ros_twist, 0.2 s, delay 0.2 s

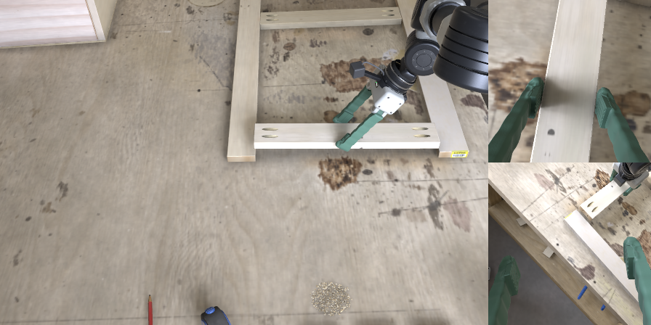R 422 2 293, 23 64 -73, 91 11 39, 124. L 708 359 56, 41 39 -82, 68 -73 0, 62. Camera 177 1112 920, 53 -45 -72, -70 -71 -7

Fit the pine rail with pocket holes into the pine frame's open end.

right_twist: {linear: {x: 0.000, y: 0.000, z: 0.000}, angular: {x: 0.00, y: 0.00, z: 0.00}}
right_gripper: {position: 0.124}
left_twist: {linear: {x: -0.007, y: -0.005, z: -0.019}, angular: {x: 0.00, y: 0.00, z: 0.00}}
left_gripper: {position: 0.050}
